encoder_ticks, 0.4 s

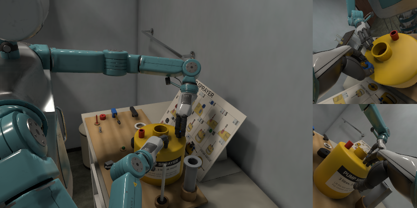R joints 30 43 -58 131 -3 -42 47, 428 -43 149, 45 35 -82, 63 52 57, 70, tips 15 4 124, 24 89 126, 7 89 125. L joints 89 3 -81 37 116 -89 -90, 542 20 189, 1 -1 -100, 53 85 -1, 20, tips 24 -31 123, 24 -69 125, 5 -63 124. Torso joints 326. Base. Camera 143 -644 696, 36 81 -47, 92 -39 5
2384,2540,1389,3544,2012,1567,2587,70,15,4,124,24,89,126,7,89,125,3062,2088,1127,2467,3370,1040,1021,20,24,-31,123,24,-69,125,5,-63,124,326,0,0,2048

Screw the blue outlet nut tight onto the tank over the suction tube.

2394,2537,1374,3527,2039,1548,2580,55,15,5,124,23,88,126,6,65,122,3065,2075,1124,2445,3369,1026,1016,20,25,-30,123,23,-70,125,5,-64,124,326,0,0,2048
